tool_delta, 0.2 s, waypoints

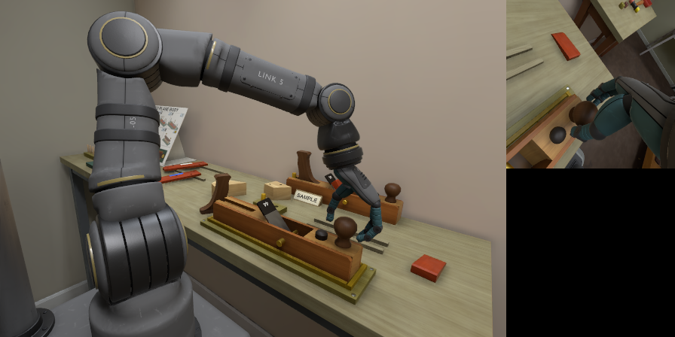R 177 225 439, -23 96 16, 80 28 -53, 48, tips 13 9 105, 18 70 106, 3 70 105. Base. Camera 335, 1 27 96, 100 -3 0

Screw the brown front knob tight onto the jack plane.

R501499501500479427500t500500500i500500500m500500500
